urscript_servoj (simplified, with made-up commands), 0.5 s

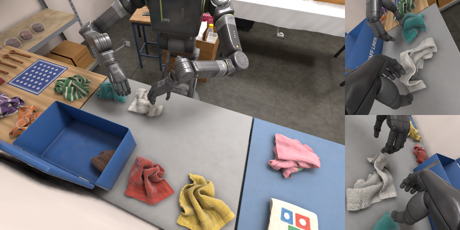R joints 56 46 -48 110 66 -73 5, 490 -157 902, 0 0 -100, 71 70 0, 56, tips 15 12 124, 21 82 126, 4 82 126, -12 83 122, -28 84 109. L joints 64 26 -55 91 78 -75 -26, 499 33 885, 0 0 -100, -21 98 0, 48, tips 15 -15 124, 21 -78 125, 4 -78 126, -12 -79 122, -28 -81 109. Torso joints 259. Base. Camera 978 214 1514, -53 -13 -84, -24 97 0
right: servoj([0.9840, 0.8026, -0.8316, 1.9112, 1.1468, -1.2757, 0.0953])
right: rq_move(107)
right: set_thumb([0.015, 0.012, 0.124])
right: set_index([0.021, 0.082, 0.126])
right: set_middle([0.004, 0.082, 0.126])
right: set_ring([-0.012, 0.083, 0.122])
right: set_little([-0.028, 0.084, 0.109])
left: servoj([1.1136, 0.4610, -0.9678, 1.5847, 1.3607, -1.3082, -0.4496])
left: rq_move(128)
left: set_thumb([0.015, -0.015, 0.124])
left: set_index([0.021, -0.078, 0.125])
left: set_middle([0.004, -0.078, 0.126])
left: set_ring([-0.012, -0.079, 0.122])
left: set_little([-0.028, -0.081, 0.109])
set_torso([0.259])
set_base([0.000, 0.000, 0.0000])

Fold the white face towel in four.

right: servoj([0.9840, 0.8029, -0.8316, 1.9120, 1.1468, -1.2760, 0.0958])
right: set_thumb([0.015, 0.011, 0.124])
right: set_index([0.021, 0.083, 0.126])
right: set_middle([0.004, 0.083, 0.126])
right: set_little([-0.028, 0.085, 0.109])
left: servoj([1.1480, 0.3493, -0.9838, 1.3626, 1.4946, -1.3862, -0.8280])
left: rq_move(129)
left: set_middle([0.004, -0.079, 0.126])
left: set_ring([-0.013, -0.079, 0.122])
set_base([0.000, 0.000, -0.0001])
